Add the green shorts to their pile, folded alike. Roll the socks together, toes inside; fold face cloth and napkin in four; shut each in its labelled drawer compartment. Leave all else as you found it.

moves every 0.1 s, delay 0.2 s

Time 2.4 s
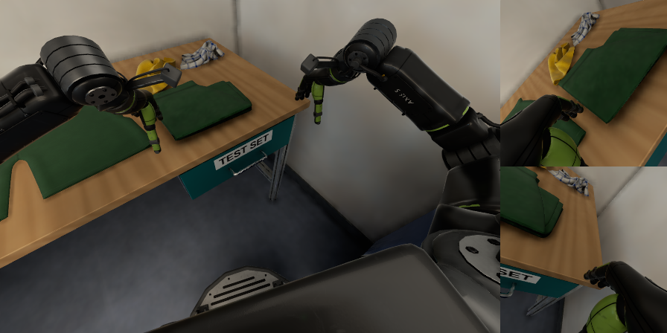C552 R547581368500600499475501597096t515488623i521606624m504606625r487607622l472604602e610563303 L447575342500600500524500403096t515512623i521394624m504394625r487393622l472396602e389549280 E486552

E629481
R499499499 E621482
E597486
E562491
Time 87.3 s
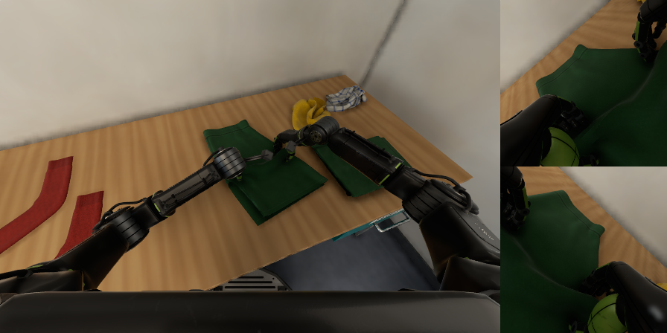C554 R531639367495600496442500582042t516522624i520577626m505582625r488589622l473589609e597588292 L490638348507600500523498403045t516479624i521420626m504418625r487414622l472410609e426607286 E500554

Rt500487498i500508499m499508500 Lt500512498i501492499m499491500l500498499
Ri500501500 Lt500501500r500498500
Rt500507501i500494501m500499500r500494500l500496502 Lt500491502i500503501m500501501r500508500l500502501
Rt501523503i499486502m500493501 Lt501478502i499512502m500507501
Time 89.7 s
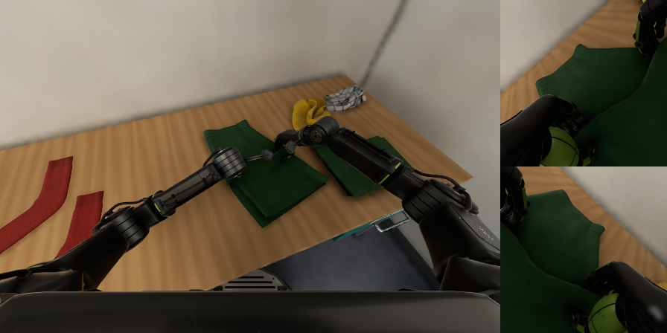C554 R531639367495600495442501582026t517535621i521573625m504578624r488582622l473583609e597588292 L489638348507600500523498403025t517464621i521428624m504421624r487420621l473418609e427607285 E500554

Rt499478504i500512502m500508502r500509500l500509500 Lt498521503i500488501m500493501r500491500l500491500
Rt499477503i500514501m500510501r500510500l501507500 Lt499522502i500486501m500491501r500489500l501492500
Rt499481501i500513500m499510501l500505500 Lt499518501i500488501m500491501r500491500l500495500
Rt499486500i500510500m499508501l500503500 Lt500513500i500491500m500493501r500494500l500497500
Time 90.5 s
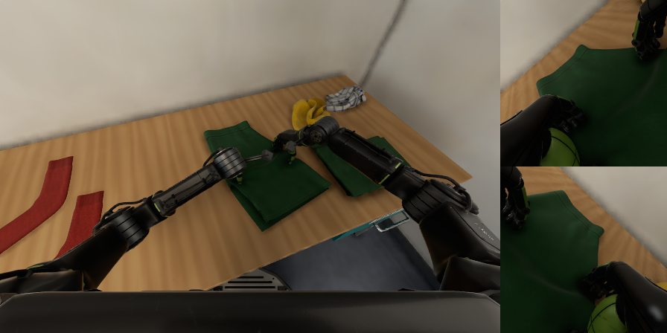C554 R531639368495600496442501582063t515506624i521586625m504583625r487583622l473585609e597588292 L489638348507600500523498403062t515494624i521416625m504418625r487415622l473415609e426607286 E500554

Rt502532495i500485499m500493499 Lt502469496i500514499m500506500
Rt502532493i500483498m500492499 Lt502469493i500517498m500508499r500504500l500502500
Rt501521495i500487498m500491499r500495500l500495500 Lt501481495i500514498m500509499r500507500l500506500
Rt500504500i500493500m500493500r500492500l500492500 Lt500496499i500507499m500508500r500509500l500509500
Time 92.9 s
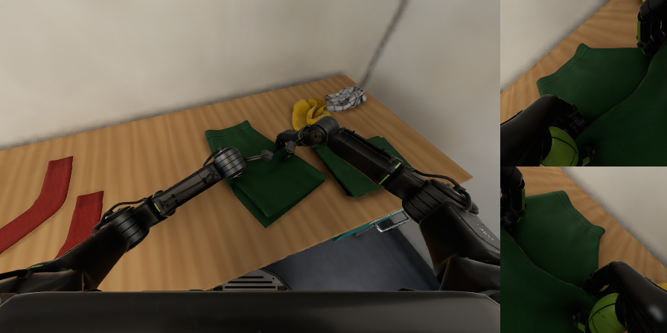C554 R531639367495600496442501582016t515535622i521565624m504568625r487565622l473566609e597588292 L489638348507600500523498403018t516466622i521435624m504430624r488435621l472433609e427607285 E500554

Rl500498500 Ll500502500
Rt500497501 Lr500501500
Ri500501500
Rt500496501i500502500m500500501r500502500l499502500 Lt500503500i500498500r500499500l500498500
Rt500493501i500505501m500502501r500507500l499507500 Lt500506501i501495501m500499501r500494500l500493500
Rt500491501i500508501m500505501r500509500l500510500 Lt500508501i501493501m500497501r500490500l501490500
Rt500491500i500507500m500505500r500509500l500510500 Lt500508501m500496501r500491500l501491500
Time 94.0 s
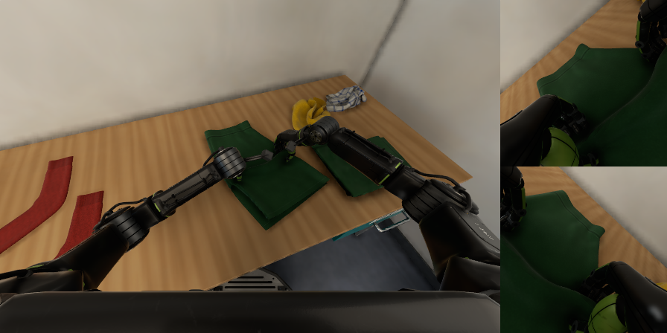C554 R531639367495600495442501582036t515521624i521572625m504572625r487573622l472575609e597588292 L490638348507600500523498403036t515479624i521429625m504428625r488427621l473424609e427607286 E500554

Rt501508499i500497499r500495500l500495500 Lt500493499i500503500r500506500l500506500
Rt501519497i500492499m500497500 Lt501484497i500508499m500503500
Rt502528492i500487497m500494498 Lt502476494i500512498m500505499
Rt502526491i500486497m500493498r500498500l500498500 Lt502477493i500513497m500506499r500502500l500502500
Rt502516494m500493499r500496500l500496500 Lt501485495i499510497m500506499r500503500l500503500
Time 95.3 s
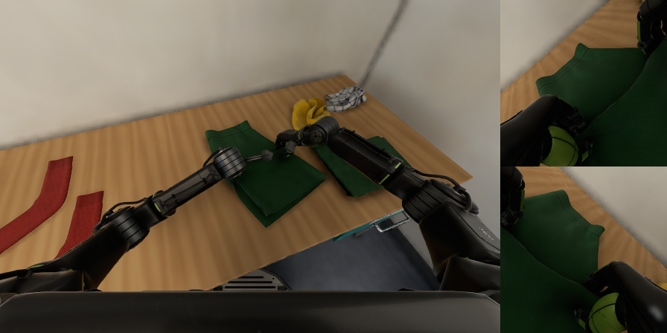C554 R531639367495600496442500582007t516542620i520562624m504566625r487563622l473564609e597588292 L490638348508600500523498403003t517457620i521441624m504437624r488439622l473438610e427607285 E500554

Rt502517492i499486495r500497500l500498500 Lt501486494i499510496m500506498r500502500
R501501499m501492498 Lt501483493i499512496m500506499r500502500l500502500
Rt501518492i499485495m501491497l500498500 Lt502483492i500513496m501505499r500503500l500502500
Rr500498500 Lt502482491i500514495
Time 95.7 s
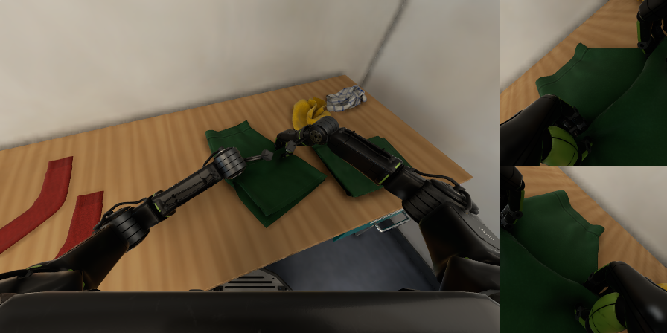C554 R531639367494600496442500582005t517543620i521562624m504564625r487561622l473562609e597588292 L490638348508600499523498403000t517456620i520441624m504442623r488442622l472440610e427607285 E500554

Rr500498500 Lt502481491i499515495m501506498r500503500l500502500
Ri500484495r500497500l500499500 Li499516494
Rt501519491 Lm500506498r500502500l500502500
Lt502480490
Rm500491497 Lr500502500
Rl500499500 Li499517494
Rt501520491i499484494r501498499 Ll500501500
Lm500506498
Lt501479490
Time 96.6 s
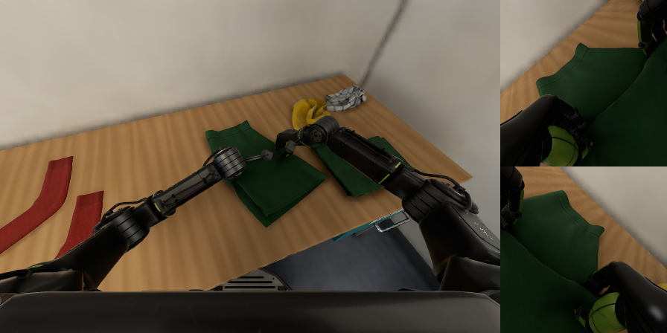C554 R531639367495600496442500582005t517543621i522562625m504563625r487559622l473559609e597587292 L490638348508600500523498403000t517456621i522441625m504443624r488446622l472444610e427607286 E500554

Rt501520490i498483494m500491497r500497499 Lm500507498
Li498517493m500507497r500501500l500501500
Rl500499500 Lt501478489i498518493
R501500498m501491496 L500500498
R501497499t501521490 L499497498
R501494499 L499494499r500501499
R501490499m500491497 L499490499
R500487499i500482494 L500488499r500501500
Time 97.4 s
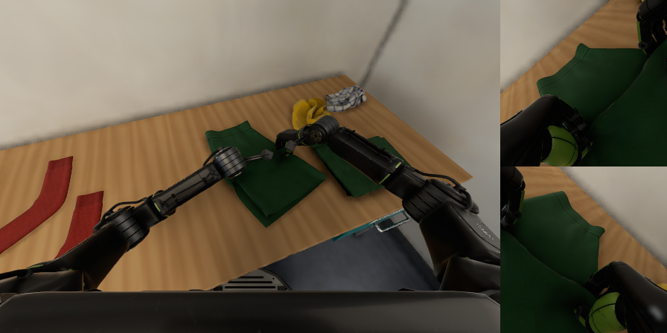C554 R531639367495600495442501581004t517543621i520562625m504562625r487558622l473558609e597587292 L490638348508600499523498403000t517455621i520441626m504444624r488447622l472446610e427607286 E500554

R500486499t502521490 L500487499
R500486499r500498500l500499500 L500487499
R499487500t502522489i499482493m501491496 L499488499
R499488499r500497500 L499489499
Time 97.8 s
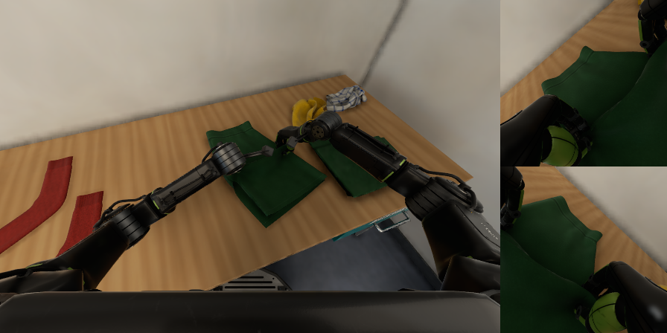C554 R532634367495600495442501582003t517543622i521562626m504561625r487557622l473558609e598586292 L489633348507600499523497403000t517455621i520441626m504444624r487448622l472446610e427606287 E500554

R499489499 L500490499
R499491500 L500492499
R500494499 L499494499
R499496499 L499496499e498496503
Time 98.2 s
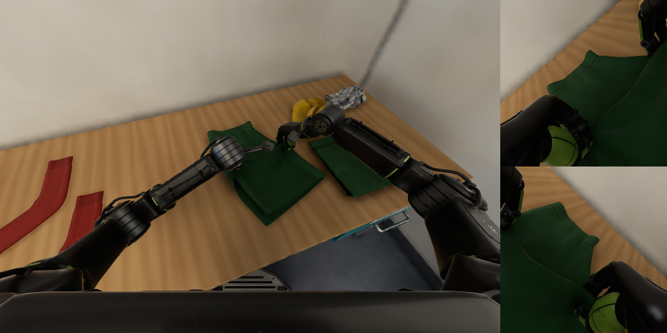C554 R531629367495600495442501582003t517543622i519562626m504560625r487556622l473557609e599584293 L489629348507600499523497403000t517455621i520441626m504444624r488448622l472446610e427605288 E500554

hold
Ri501481493
hold
hold
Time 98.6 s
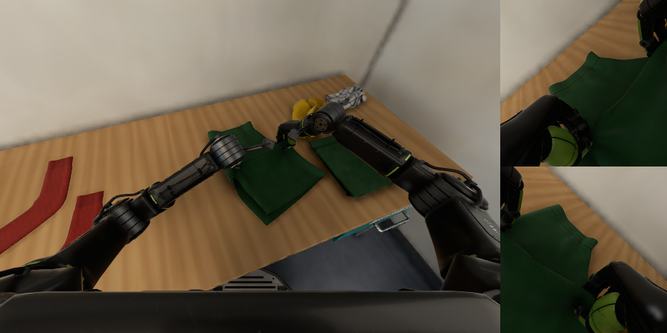C554 R531628367495600495442501582003t517543622i519562626m504560625r487555622l473557609e599584293 L489627348508600499523497403000t517455621i520441626m504444624r488448622l472446610e427604289 E500554

Rt501523489
hold
R500498499
R500496498l500499500 L500496499
R500494498 L499493499
R500491498 L499489499
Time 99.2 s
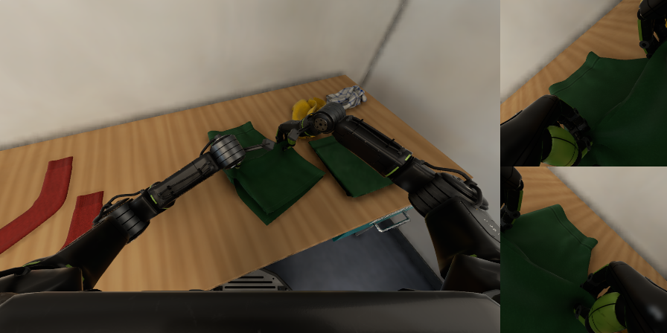C554 R531628367495600495442501582003t518543622i522561626m505560625r487555622l473557609e599584293 L489628348507600499523497403000t517455621i520441626m504444624r488448622l472446610e427604289 E500554

R500489498 L499486499
R500488498e503493503 L499485499
R500488498 L499485499m501507497
R500487498 L499485499
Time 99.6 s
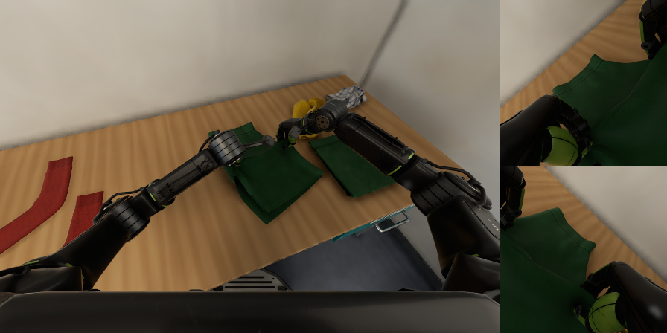C554 R532625366495600495442501582003t518543622i522561626m505560625r487555622l473556609e600582293 L489624348508600499523497403000t517455621i520441626m504444624r488448622l472446610e427603290 E500554

R499488498 L498486499
R499489498 L498487499
R500490498 L499488499
R500492499 L499491499
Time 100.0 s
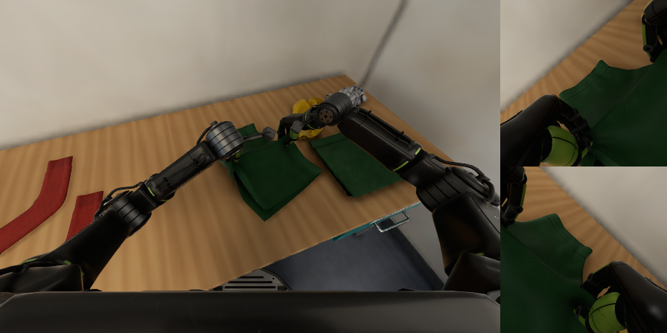C554 R532620366495600495442501582003t518543622i522561626m505560625r487555622l473556609e601580294 L489617348508600499523497403000t517455621i520441626m504444625r488448622l472446610e428601293 E500554

R500495499 L499494499
R499497499 L499496499
hold
hold
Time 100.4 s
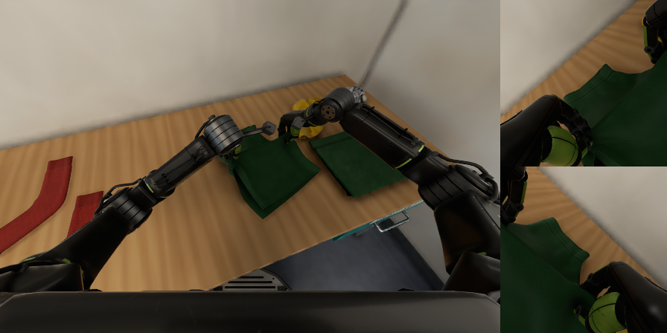C554 R532617366495600495442501582003t518543622i522561626m505560625r487555622l473556609e601579295 L489614348508600499523497403000t517455621i520441626m504444625r488448622l472446610e429600294 E500554

hold
L499502499
L499506498501500500500
L499510498502500501500
L499512498503500501500
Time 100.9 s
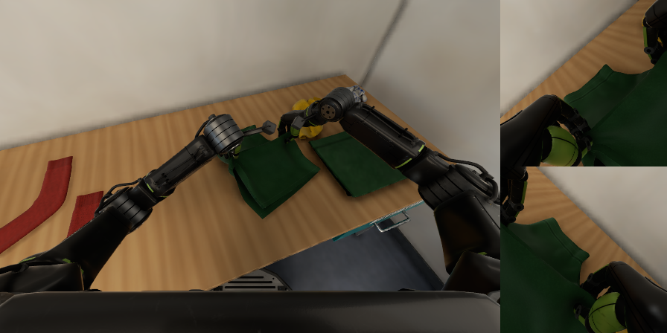C554 R532617366495600495442501582003t518543622i522561626m505560625r487555622l473556609e601578295 L489614348508600499523497403000t517455621i520441626m504444625r488448622l472446610e429600294 E500554

L499508499t501485494i500515495m500505498r500498500l500499500
L499503499t499501500i500504498m500498500r500493500l500494500
R500498499 Lt498512502i500498499m500494500r500493499l500491500
L499501499t498514502i500497499m500494500r500492499l500494500
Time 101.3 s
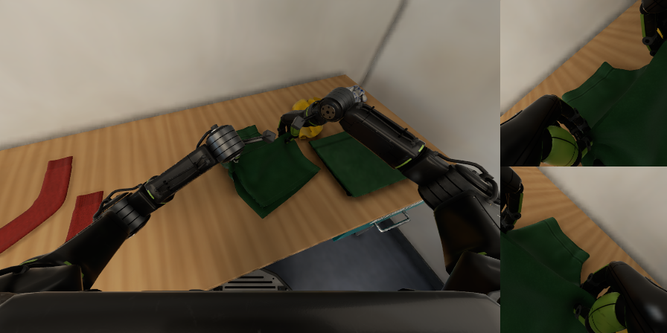C554 R532617366495600495442501582003t518543622i522561626m505560625r487555622l473556609e601579295 L489618348507600502523501403000t517455622i521441626m504444625r488448622l472446610e427602292 E500554

Lt498518502i500491500m500491500r500491500l500491500
L499500499t499510502i500493501r500492501l500493500
L499500499t500508501i500493501m500493501r500492501l501492500
L499501499t500504500i500495500m500495500r500493500l500493500
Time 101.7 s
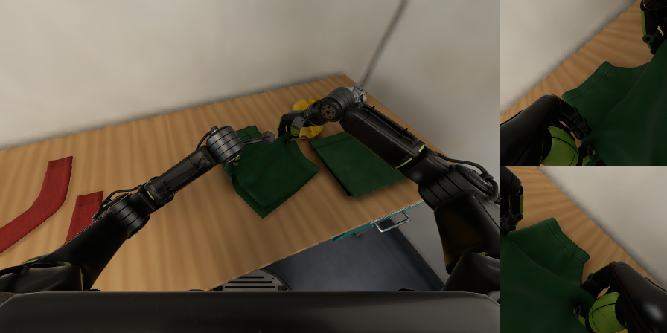C554 R532617366495600495442501582003t518543622i522561626m505560625r487555622l473556609e601578295 L488619348507600502523501403017t515469624i521437625m504437625r488438621l472437610e427602291 E500554

Lt500505499i500494500m500494500r500493500l500493500
L499500499t500503500i500497500m500497500r500496500l500496500
L499500499t500507500i500493500m500493500r500494500l500493500
L499500499r500495500
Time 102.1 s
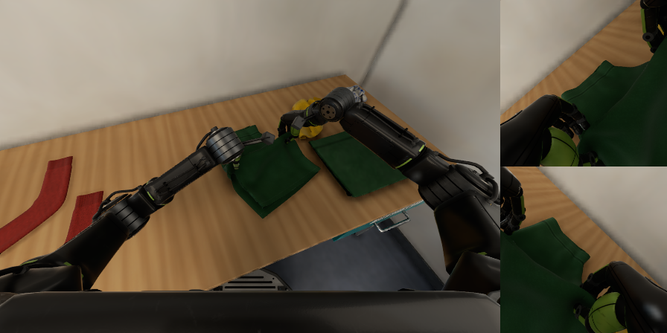C554 R532617366495600495442501582003t518543622i522561626m505560625r487555622l473556609e601578295 L488620348507600502523500403033t515477624i521429625m504429625r487428622l472427610e427602291 E500554

L499500499t500508500i500492500m500492500r500492500l500492500
L499501500t500504500i500496500m500496500r500496500l500496499
L499502500t501507500i500493500m500493500r500493500l500494500
L499503499i500496500m500496500r500496500l500496500
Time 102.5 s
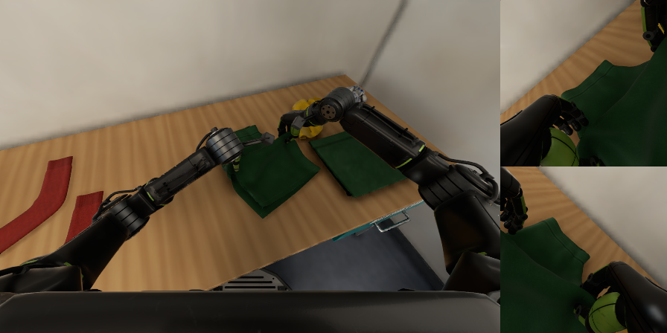C554 R532617366495600495442501582003t518543622i522561626m505560625r487555622l473556609e601578295 L488620348507600502523500403047t514484624i521422625m504422625r487422622l472419610e427603291 E500554

L499506498t500508500i500492500m500492500r500492500l500493499e497500498
L499511498t500505500i500496500m500496500r500495500l500497499e496501497
L499513499t500508500i500492500m500492500r500492500l501495499
L499512499t500505500i500495500m500495500
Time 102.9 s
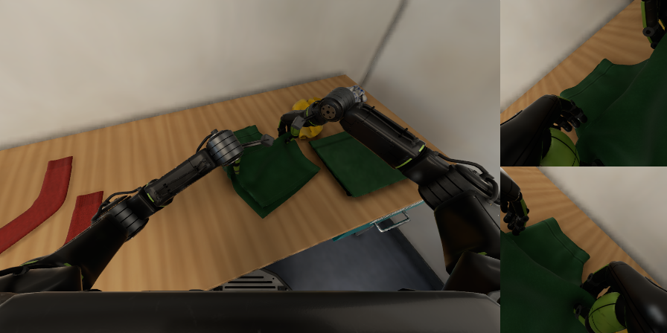C554 R532617366495600495442501582003t518543622i522561626m505560625r487555622l473556609e601578295 L488623348506600502523501403061t515491624i521415625m504415625r487415622l472412609e426603290 E500554

L499511498t500507500i500493500m500493500r500494500l500495498
L499510498t500506500i500495500m500495500r500495500l500494498
L499507499m500496500
L499504499l500498499
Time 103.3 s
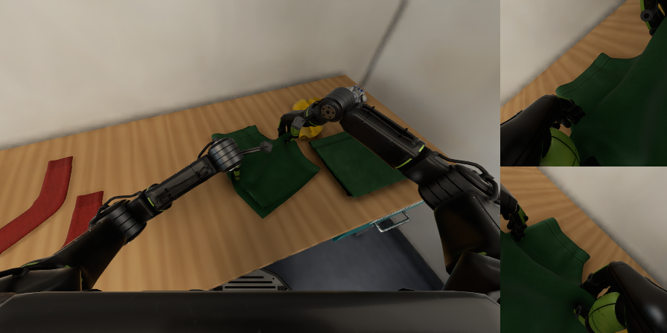C554 R532617366495600495442501582003t518543622i522561626m505560625r487555622l473556609e601578295 L488628348506600502523500403077t515499625i521407626m504407625r487406622l473407608e425604288 E500554

Ll500499500
hold
hold
L504498502498501499500t500497500i500501500m500501500l500501500
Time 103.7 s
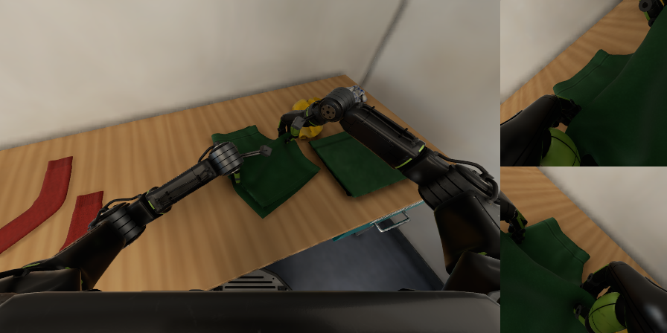C554 R532617366495600495442501582003t518543622i522561626m505560625r487555622l473556609e601578295 L488631347506600502523501403085t515504625i521404626m504403625r487403622l472402606e425605287 E500554

L508498504496502497500t500493501i500504500m500502500r500501500l500501501
L509498505496502497500t500497500i500502500
L508498504496502497500t500491501i500505501m500504500r500507500l500505502
L505499503t500499500i500502500m500501500r500507500l500506503
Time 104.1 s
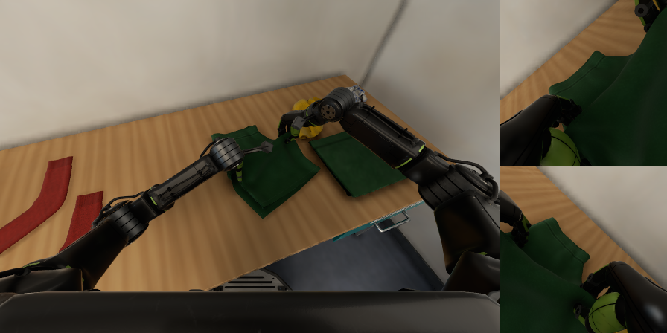C554 R532617366495600495442501582003t518543622i522561626m505560625r487555622l473556609e601579295 L490631349509600498521496402079t515499625i521406626m504405625r487403622l472403606e426605288 E500554

L501501502499501499500t500491500i500506500m500503500r500506500
L499502500t500501499i500499499l500503501
L499502500t500490500i500504500m500505500r500502500l500503501
L499502500t500500499i500501500m500501500r500504500l500504501
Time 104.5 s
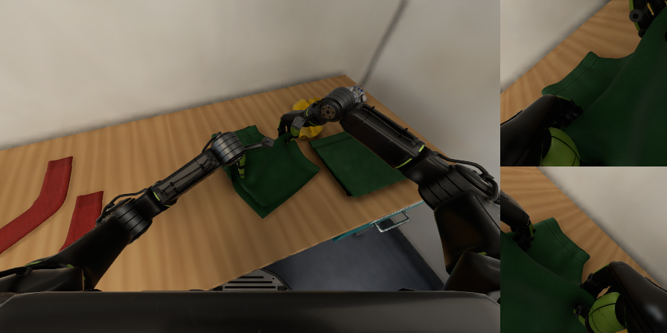C554 R532617366495600495442501582003t518543622i522561626m505560625r487555622l473556609e601578295 L492631350511599494519492402069t515493625i521411626m504407625r487411622l472409608e428604289 E500554

L499501500t500489499i500508500m500504500r500504500
Lt500505499i500499500m500501500r500499500l500499500
Li500498500l500497499
Lt500506500i500499500m500502500r500499500l500499500
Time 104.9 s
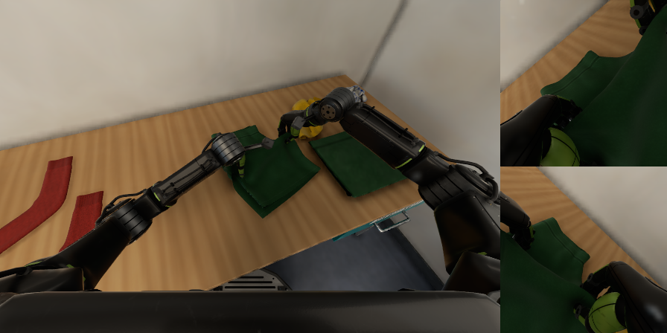C554 R532617366495600495442501582003t518543622i522561626m505560625r487555622l473556609e601578295 L492632350511599494519492402059t515487624i521415626m504411625r487414622l472413609e428605289 E500554

L499499500t500501500l501500500
Lt500497500i500504500m500505500r500504500l500502500
L499499500t500494500i500501500m500501500r500505500l500504500
Lt500485500i500505500m500503500r500505500l500505500
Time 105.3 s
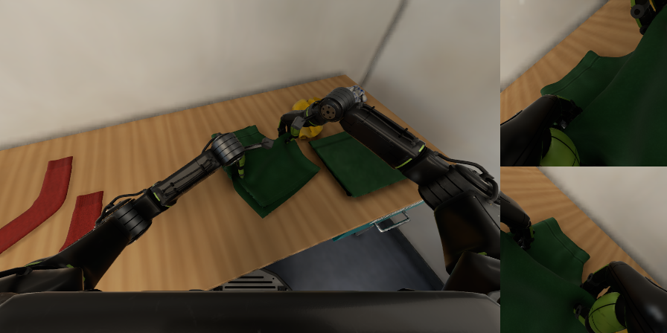C554 R532617366495600495442501582003t518543622i522561626m505560625r487555622l473556609e601578295 L492632351511599494519492402064t515493624i521414626m504413625r487413622l473411609e428605289 E500554

Lt500496500i500502500m500501500r500505500l500504500
Lt500501500i500503500m500504500r500501500l500501500
L498499500
Lt500501500i500504500m500504500r500501500l500501500
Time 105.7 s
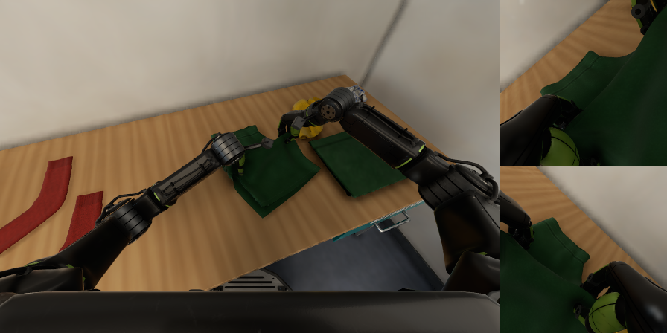C554 R532617366495600495442501582003t518543622i522561626m505560625r487555622l473556609e601578295 L492632351511599494519492402052t515484624i521417626m504416625r487419622l473417610e428604289 E500554

Lt500492500m500501500r500504500l500504500
L499498500t500498500m500502500r500502500l500502500
Lt500492499i500504499m500503499r500506500l500505500
Lt500503500i500500499m500501500r500499500l500499500
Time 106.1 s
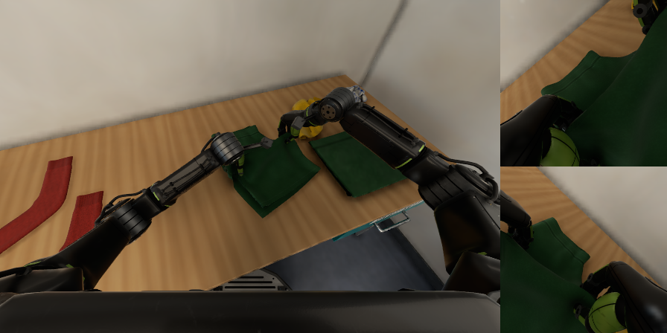C554 R532617366495600495442501582003t518543622i522561626m505560625r487555622l473556609e601578295 L491632351511599494519492402050t515485624i521421626m504420625r487420622l473419610e428604289 E500554

Lt500501500i500501500r500502500l500502500
Lm500502501r500500499l500499500
Lt500498500i500504500m500505500r500503500l500503500
L499499500t500493500i500503500m500502500r500504500l500504500
Lt500498500m500502500r500502500l500502500
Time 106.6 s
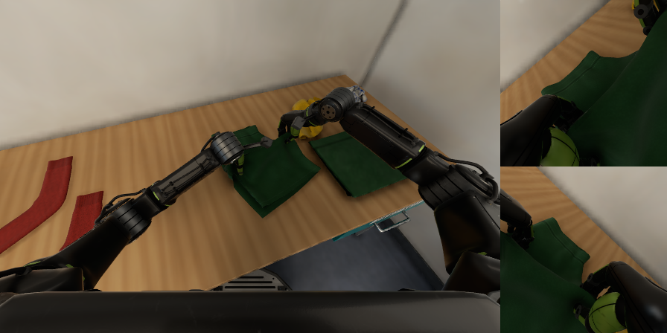C554 R532617366495600495442501582003t518543622i522561626m505560625r487555622l473556609e601578295 L491632351511599494519492402046t515483624i521422625m504421625r487423622l473421610e428604289 E500554

Lt500490498i500505499m500503499r500505500l500505500
L499499499t500499500i500503500m500504500r500502500l500502500
Lt500493499i500503500m500502500r500504500l500504500
L499499500t500503501i500498501m500499501r500501500l500500499
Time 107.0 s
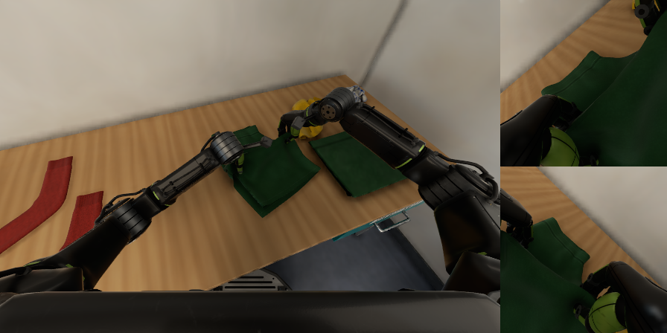C554 R532617366495600495442501582003t518543622i522561626m505560625r487555622l473556609e601578295 L491632352511599494519492402037t515478624i521426625m504425625r487427622l473425610e428604289 E500554

Li500500501m500501500r500499500l500499500
Lm500501500l500498500
Lt500501500i500501500m500501500r500502500l500502500
L499499499t500493499i500504499m500502500r500505500l500506500
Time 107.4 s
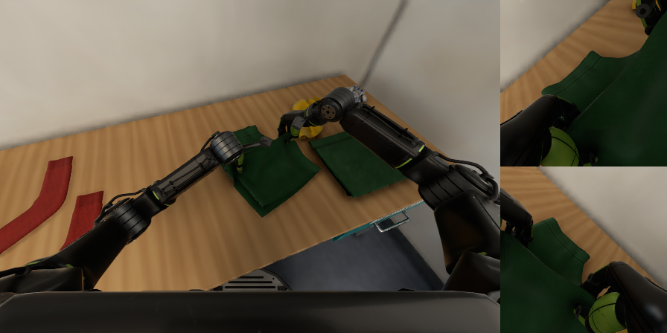C554 R532617366495600495442501582003t518543622i522561626m505560625r487555622l473556609e601578295 L491632352511599494519492402034t515477624i521428626m504427626r487430622l472427609e428604289 E500554

Lt500499500i500502499m500501500r500503500l500503500
Lt500493499i500506499m500502499r500504500l500504500
Lt500502500i500499500m499500500r500499500l500499500
Lt500497500i500501500m500501500r500502500l500502500
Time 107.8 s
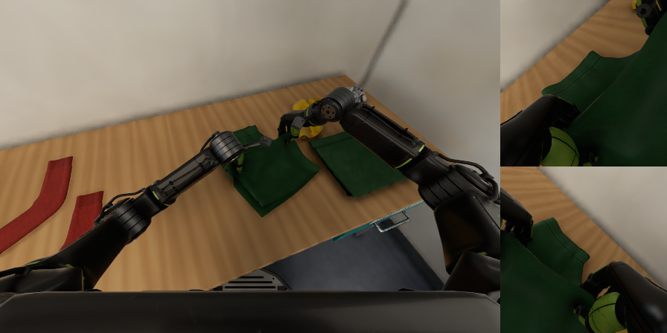C554 R532617366495600495442501582003t518543622i522561626m505560625r487555622l473556609e601578295 L491632352511599494519492402029t515474624i521431625m504429625r487432622l472430609e428604289 E500554

Lt500494499i500502500m500502500r500502500l500502500
Lt500491498i500504499m500503499
Lt500494499r500502500l500502500
Lt500499500i500501500m500502500r500502500l500502500
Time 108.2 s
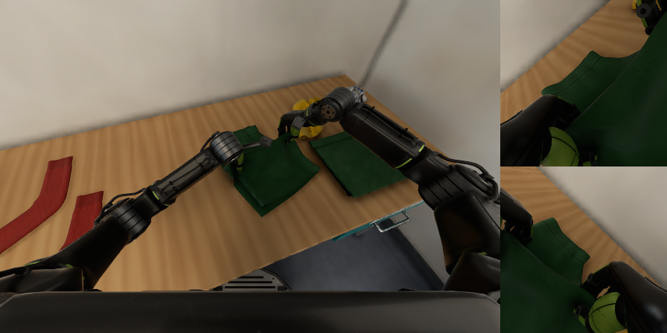C554 R532617366495600495442501582003t518543622i522561626m505560625r487555622l473556609e601578295 L491632352511599494519492402026t515472624i521433625m504430625r487434622l472432609e427604289 E500554

Lt500499500i500501500
Lt500497499i500502500m500502500r500502500l500502500
Lt501492498i500505499m500503499
Lt501485496i500509498m500505499
Lt502481493i500511497m500506499r500501500l500501500
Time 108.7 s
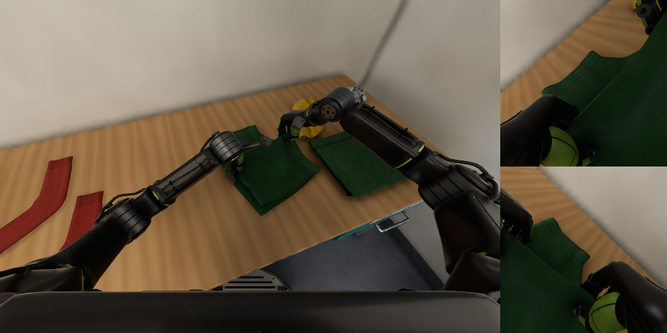C554 R532617366495600495442501582003t518543622i522561626m505560625r487555622l473556609e601578295 L491632352511599494519492402018t516467623i521435624m504434625r488437622l472435609e427604289 E500554

Lt502481492i499512496m500506498r500502500l500502500
Lt502481491i499513496m500507498r500503500l500503500
Lt502481491r500503500
Lt502480491i500513496r500503500l501502500
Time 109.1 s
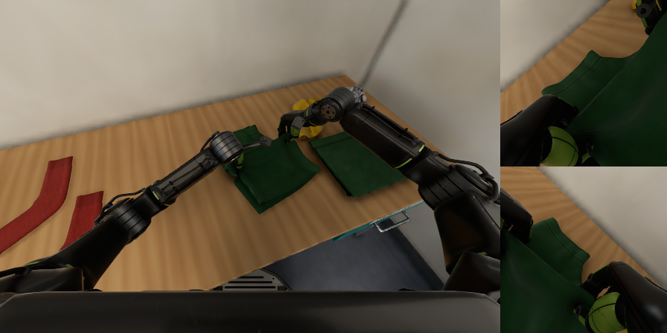C554 R532617366495600495442501582003t518543622i522561626m505560625r487555622l473556609e601578295 L491632352511599494519492402006t516460621i521439624m504438624r487438622l472437609e427604289 E500554

Lt502479491i500514495m501507498r500503500l501502500
Ll500502500
Lt502478490i499515495r500503499l500502500
Lm500508498l500502500
hold
Lt502477489i499516494m500508497r500503500
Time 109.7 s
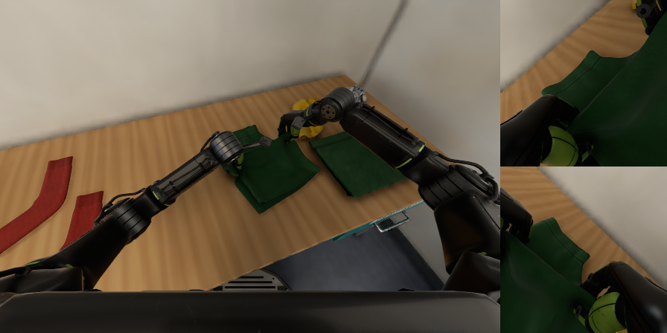C554 R532617366495600495442501582003t518543622i522561626m505560625r487555622l473556609e601578295 L491632352511599494519492402005t516460622i521440625m504440624r487442622l472441609e427604289 E500554

Ll500501500
Lt502476489m501508497
Ll500501500
Li499516494
Lr500502499l500501500
hold
Li500517494
Lm500508497
L499497499
R500497499500500501500 L499492499502501501500t502475488r501502500l500501500
R501494499501500501500 L499485498503502501500t502474488m500509496
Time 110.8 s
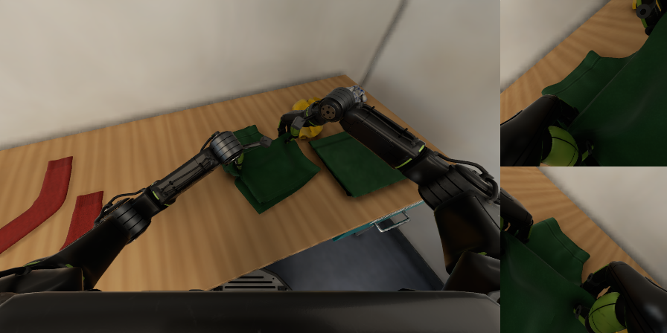C554 R532617366495600495442501582003t518543622i522561626m505560625r487555622l473556609e601578295 L491632352511599494519492402004t516460623i521441625m504441625r487444622l472444609e428604289 E500554

R501491499501501501500 L499477497504503501500i499517493
R501488499501501501500 L499472497504504501500r500502499
R501486499501501501500 L499471498503503501500r500502499e497489510
R501485499 L499472498503502501500
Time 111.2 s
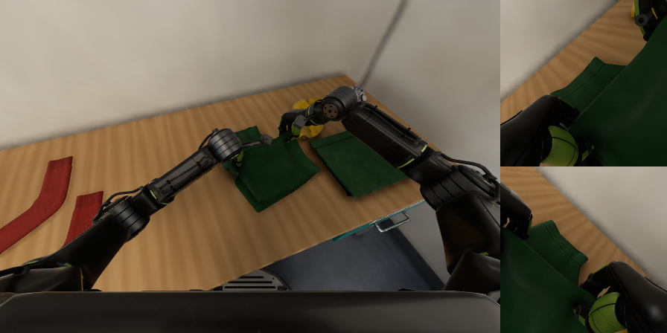C554 R532616366494600496442500582003t518543622i522561626m505560625r487555622l473556609e602578294 L491628352510599497517495402004t516460623i521441625m504441625r487445623l472445609e427603290 E500554

R500485499500500501500 L500472498503502501500i498518493
R500484499 L500472498502502501500
R500481499 L500471498
R501478498 L500472497l500501500
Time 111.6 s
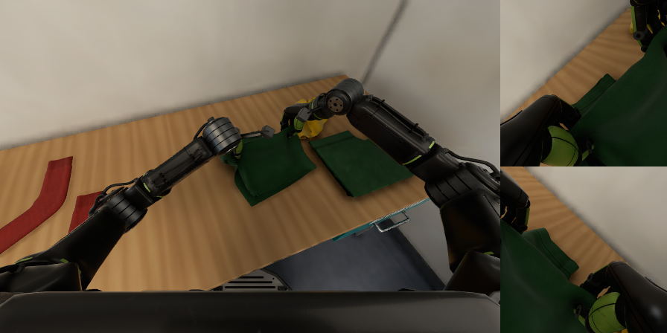C554 R533610366492600496443498582003t518543622i522561626m505560625r487555622l473556609e603576294 L490614351508600503512502401004t517460623i521441625m503441625r487445622l472445609e426599294 E500554

R501476497 L500472497r500502500
R501474497 L500471496
R501472497 L501471496
R500472496 L501472497e506485512
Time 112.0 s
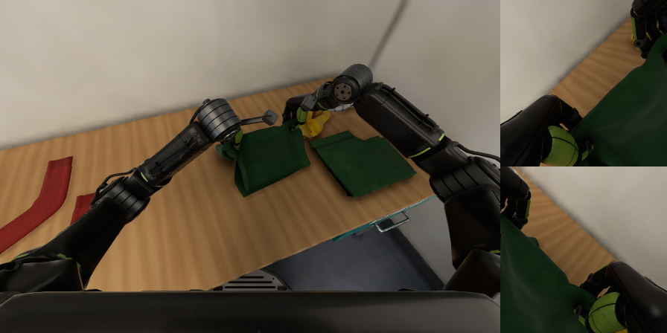C554 R533601365492600496443498582003t518543622i522561626m505560625r487555622l473556609e603573296 L491602350508600503511502401004t516460623i520441626m503442625r487446622l472446609e428594299 E500554

R501472496 L500473496e503483512
R501471496 L500472496e500477514
R500471497 L501473497e495471515
R500471497 L500473497e491466515
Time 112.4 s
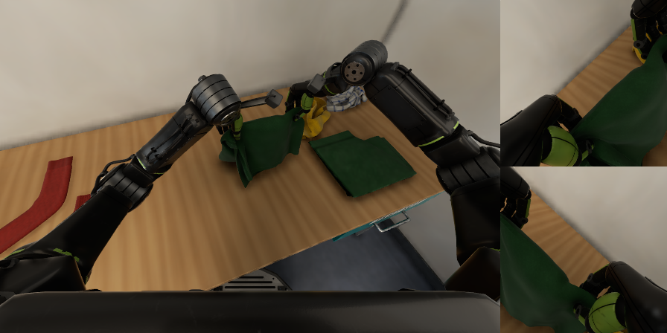C554 R534589364492600496443498582003t518543622i522561626m505560625r487555622l473556609e604568297 L491591349508600503511502401004t516460623i520441626m503442625r487446623l472446609e431588304 E500554

R500472496 L499473496e490465513
R500473496 L500475496e492467511
R500475496 L500477497e495472508
R500479497 L500480497e497477506
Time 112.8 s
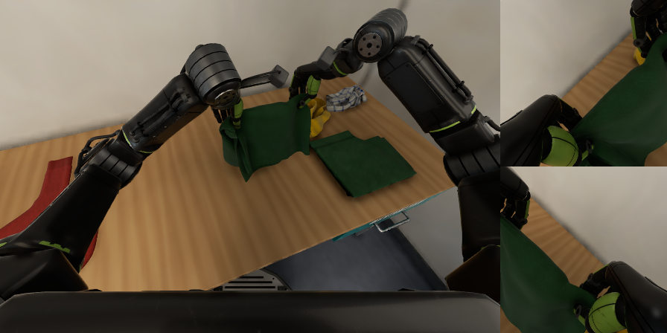C554 R535577363492600496443499582003t518543622i522561626m505560625r487555622l473556609e603562299 L492579348508600503511502401004t516460623i520441626m503442625r487446623l472446609e428574310 E500554

R500484498 L500485498e497482504
R500490498 L500491498e498489502
hold
L499498499
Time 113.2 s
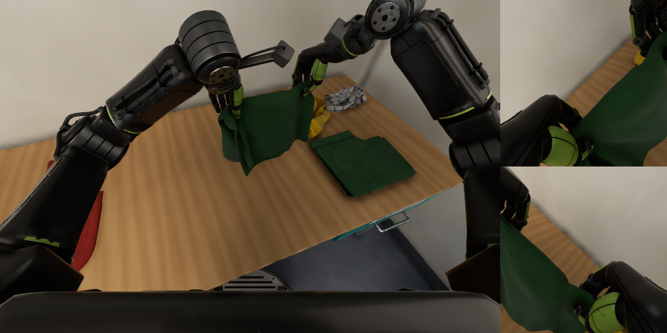C554 R535568363492600496443499582003t518543622i522561626m505560625r487555622l473556609e602558301 L492571347508600503511502401004t516460623i520441626m503442625r487446623l472446609e426563313 E500554

hold
R499498499
hold
R499498498501500501500
